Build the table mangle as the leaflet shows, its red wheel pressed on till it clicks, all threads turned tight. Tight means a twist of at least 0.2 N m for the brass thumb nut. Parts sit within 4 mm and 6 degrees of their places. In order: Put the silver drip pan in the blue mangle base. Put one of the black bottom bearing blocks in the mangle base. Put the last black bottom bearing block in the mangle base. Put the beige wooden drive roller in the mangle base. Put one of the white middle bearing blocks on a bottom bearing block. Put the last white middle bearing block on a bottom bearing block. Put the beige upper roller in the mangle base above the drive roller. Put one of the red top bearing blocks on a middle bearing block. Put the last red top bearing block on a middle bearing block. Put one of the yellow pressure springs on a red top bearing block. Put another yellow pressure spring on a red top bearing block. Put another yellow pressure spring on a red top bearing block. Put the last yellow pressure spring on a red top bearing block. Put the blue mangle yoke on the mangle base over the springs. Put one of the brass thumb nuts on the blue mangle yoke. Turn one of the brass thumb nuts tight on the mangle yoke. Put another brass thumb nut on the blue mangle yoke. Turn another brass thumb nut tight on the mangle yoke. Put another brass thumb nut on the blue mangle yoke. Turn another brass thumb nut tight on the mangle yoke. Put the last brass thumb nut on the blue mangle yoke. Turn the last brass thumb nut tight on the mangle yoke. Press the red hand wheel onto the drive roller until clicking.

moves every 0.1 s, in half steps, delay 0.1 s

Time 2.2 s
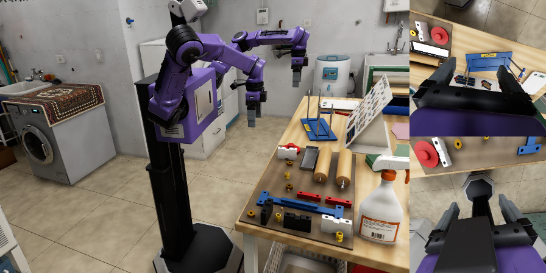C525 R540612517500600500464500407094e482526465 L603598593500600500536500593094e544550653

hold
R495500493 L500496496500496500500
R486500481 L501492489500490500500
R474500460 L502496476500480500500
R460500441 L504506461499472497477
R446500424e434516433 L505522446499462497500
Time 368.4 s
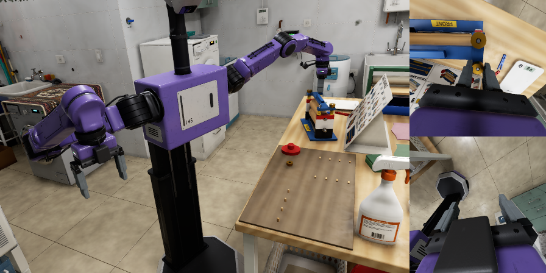C525 R427602404500600500428500431094e366588446 L648622635500600499537500593025e583549584

L500500500501640498500
L500500500501640498500
L500500500501642498500
L500500500501642498500
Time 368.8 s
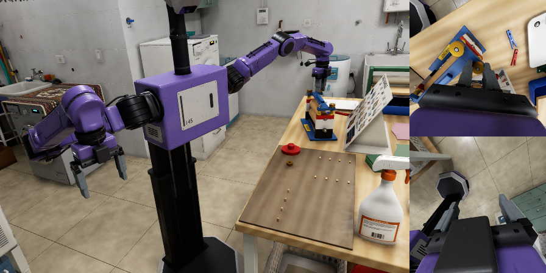C525 R427602404500600500428500431094e366588446 L648622635500600499591500541025e582548586

L499500502501642498500
L500500500501640498500
L500500500501620498500
L500500500501592498500
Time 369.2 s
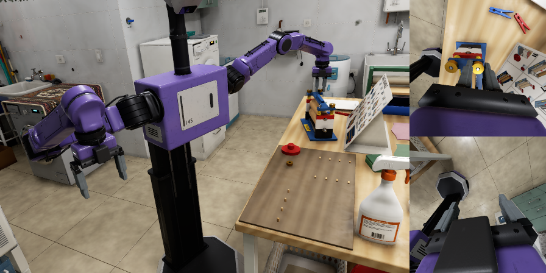C525 R427602404500600500428500431094e366588446 L648622635500600500594500465025e580547589

L500500500500556500500e498498503
L500500500500530500500
hold
hold
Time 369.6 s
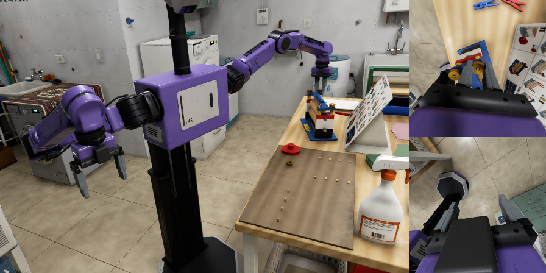C525 R427602404500600500428500431094e366588446 L648622635500600500578500438025e579546591

hold
hold
L500500500500502500510
L500500500500502500509
hold
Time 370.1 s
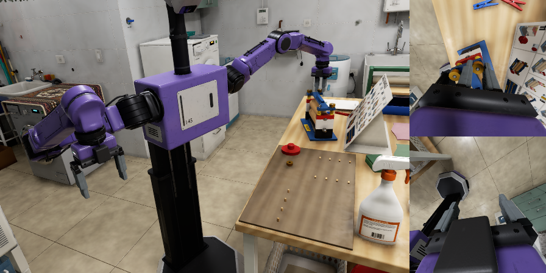C525 R427602404500600500428500431094e366588446 L648622635500600500578500437035e579546591

hold
L500492500
L500476500
L497454496
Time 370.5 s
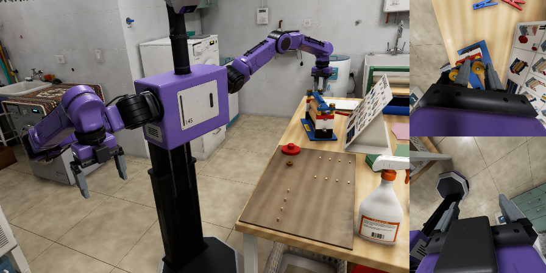C525 R427602404500600500428500431094e366588446 L648622635500600500577500436034e579546591

L492428486500504500500e487462479
L480416466500508500507e480438457
L459424434500510500500e467412431
L442444406500512500500e453396416
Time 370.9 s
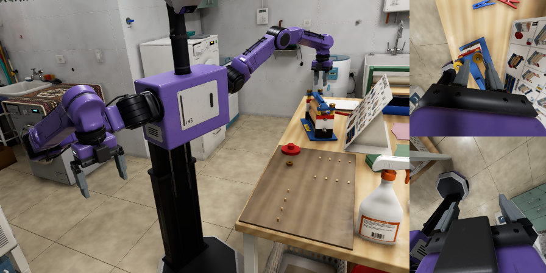C525 R427602404500600500428500431094e366588446 L646612632500600500576500435042e578541588

L428468387500514500500e443398409
L423488379499516502500e438408410
L421504376499516502500e436424414
L422516377499516502500e437436419
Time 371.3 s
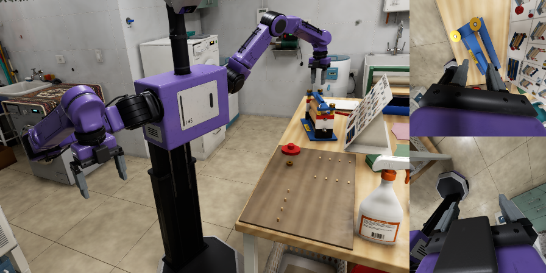C525 R427602403500600500428500431094e366588446 L636606615501600500571500429041e570525574

L423524375499514502500e438448422
L423530375499514502500e440458427
L423534375499516502500e440466430
L422538377499516502500e442472436
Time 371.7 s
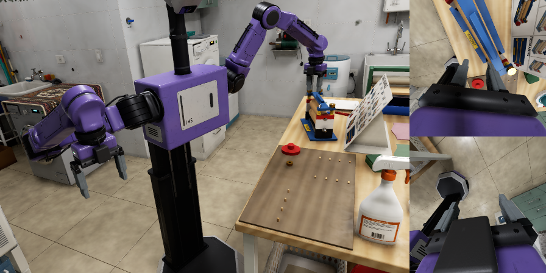C525 R427602404500600500428500431094e366588446 L624610595501600500565500424041e560516561

L423540379499516502500e445476439
L423542379499516502500e447482443
L425546380499516502500e450486447
L425548380499516502500e453490449
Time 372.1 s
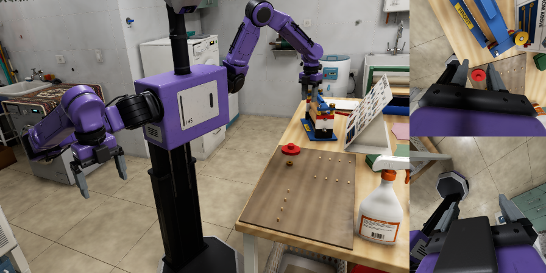C525 R427602404500600500428500431094e366588446 L613616576501600500558500418041e551512551

L427550381499514502500e456494452
L427552381499514502500e461498455
L427554384499514502500e466500458
L427558384499516502500e472504459
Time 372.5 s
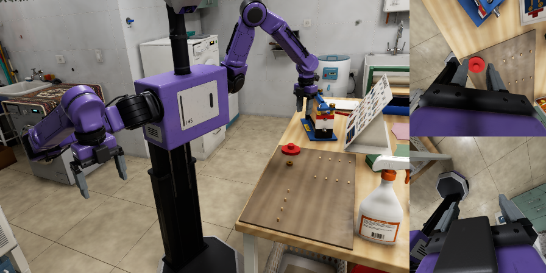C525 R427602404500600500428500431094e366588446 L601624557500600500551500414041e544510543

L429560385497516501500e479506459
L429564385497516501500
L430566388498516499500
L431570390500514500500
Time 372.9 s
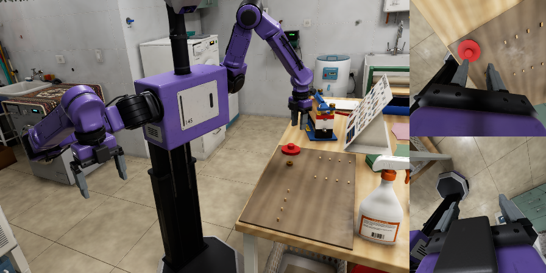C525 R427602404500600500428500431094e366588446 L591633539500600500544500410041e540511535

L432574391500514500500
L437578399497514501500
L447576413497512501500
L462570437497508501500
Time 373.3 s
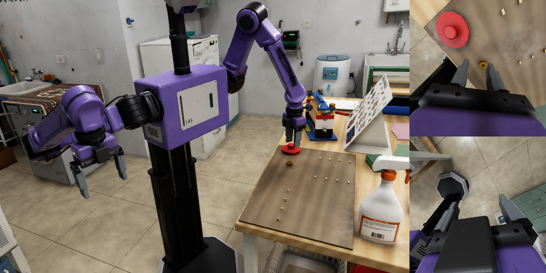C525 R426602404500600500428500431094e366588446 L580645522500600501536501407041e541515527

L476558461
L488544480497502501500
L496530491
hold
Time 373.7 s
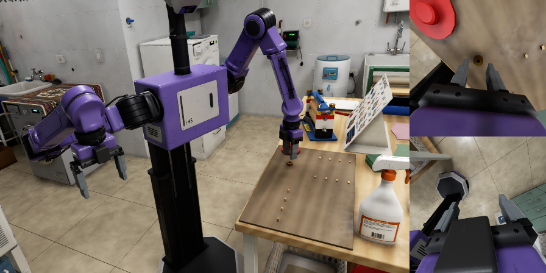C525 R427602403500600500428500431094e366588446 L576654516500600501534501406041e547520523

L499508497
hold
hold
hold
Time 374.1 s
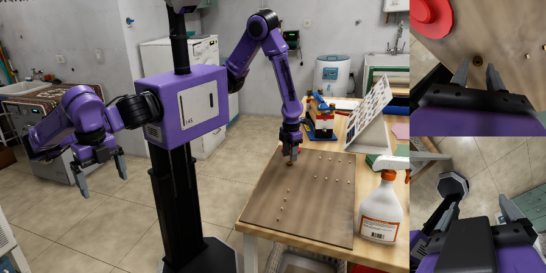C525 R427602404500600500428500431094e366588446 L576656515500600500534500406041e549522522

hold
L500514500
L500528500
L500540500
L500542500e547528501
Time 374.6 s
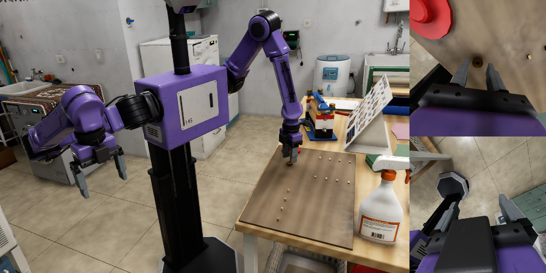C525 R426602404500600500428500431094e366588446 L576658515500600500534500406041e551523522

L500534500
L500524500
L500514500
hold
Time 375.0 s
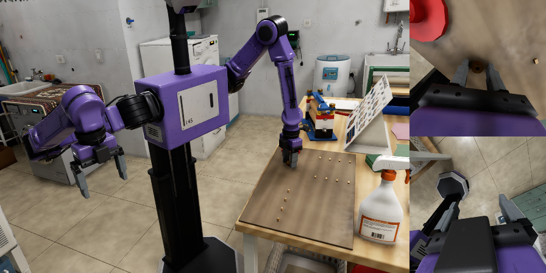C525 R427602404500600500428500431094e366588446 L576663515500600500534500406041e557527522

hold
L500500500500500500474
hold
hold
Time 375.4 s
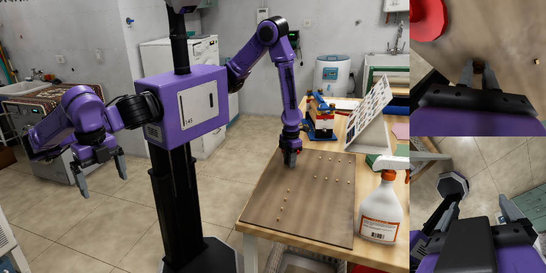C525 R427602404500600500428500431094e366588446 L576664515500600500534500406024e558527522

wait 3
L501484503
L505466507
L516442520
L531428535
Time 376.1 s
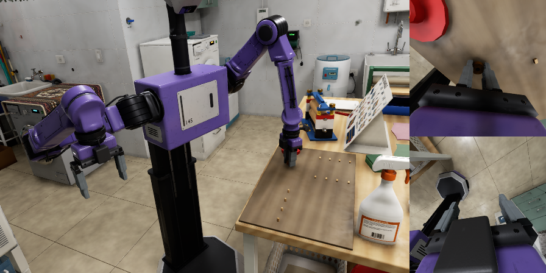C525 R427602403500600500428500431094e366588446 L577662516500600500534500406024e556526523

L548418554
L560414570
L566412578e466456557
L569414582e468464553
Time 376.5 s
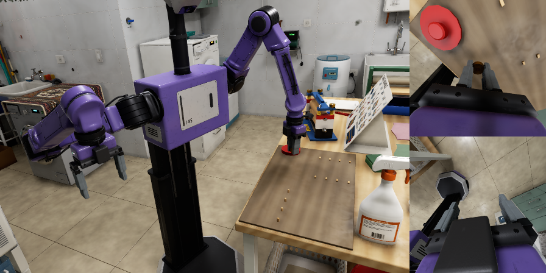C525 R426602403500600500428500431094e366588446 L583650523500600499534499406024e551518530

L571416583e473470549
L572416584e479476546
L575418588e486482545
L577420588e493486542
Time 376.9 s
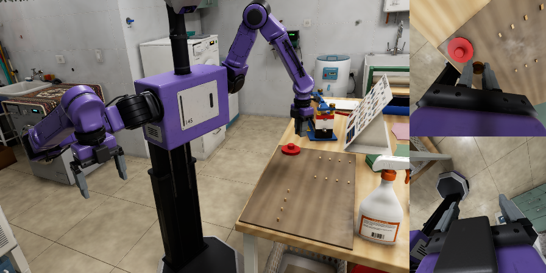C525 R427602404500600500428500431094e366588446 L593637536500600499534499406024e546512539

L576422590e500490541
L577424591e507494541
L577426591e513496542
L577428591e521500541
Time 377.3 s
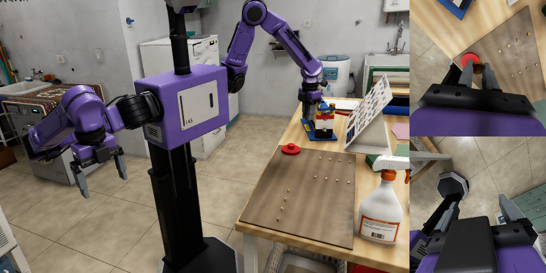C525 R427602404500600500428500431094e366588446 L605624549500600499534499406024e545510547

L579430592e524504543
L579436592e531508543
L571448586e534512542
L562462574e533514535
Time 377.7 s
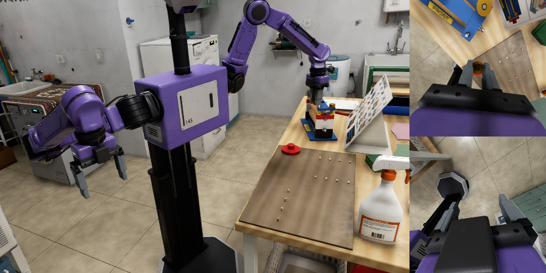C525 R427602404500600500428500431094e366588446 L617613564500600499534499406024e549510554

L544484552
L529502534
L514510517
L507510508
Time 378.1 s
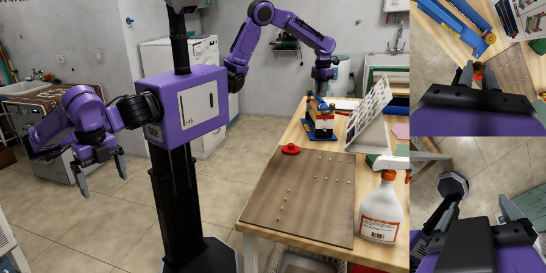C525 R427602404500600500428500431094e366588446 L626609574500600500534500406024e554513559

hold
L500502500
hold
hold
hold
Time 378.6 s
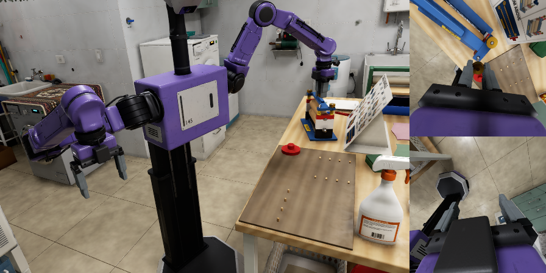C525 R427602404500600500428500431094e366588446 L626610575500600500534500406024e555513559

L498514499
L497528498
L497538498
L498538499
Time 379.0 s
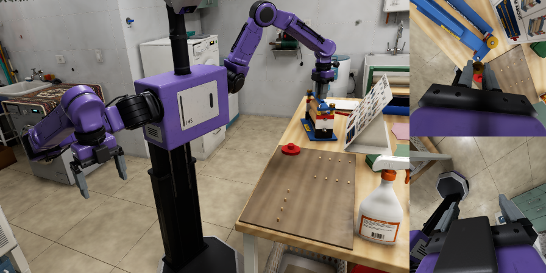C525 R427602404500600500428500431094e366588446 L626613575500600500534500406024e556514559

L500532500
L500526500
L500522500
L500522500
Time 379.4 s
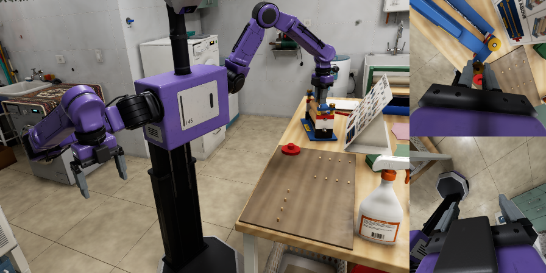C525 R427602404500600500428500431094e366588446 L626618575500600500534500406024e558515560

L498522499
L500522500
hold
hold
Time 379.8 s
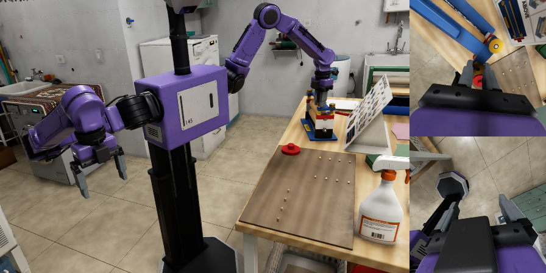C525 R427602404500600500428500431094e366588446 L626621575500600500534500406024e560516560

hold
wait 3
L500502500500500500510
L500502500500500500509
hold
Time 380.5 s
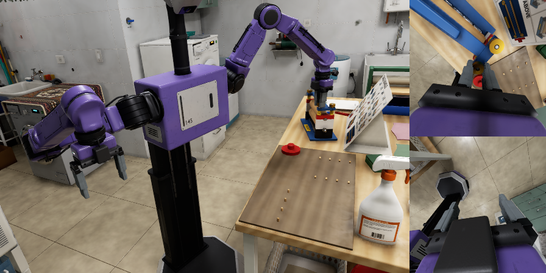C525 R427602404500600500428500431094e366588446 L626622575500600500534500406026e560516560

hold
L500500500500476500500e501500482
L500500500500432500500
L500500500500390500500
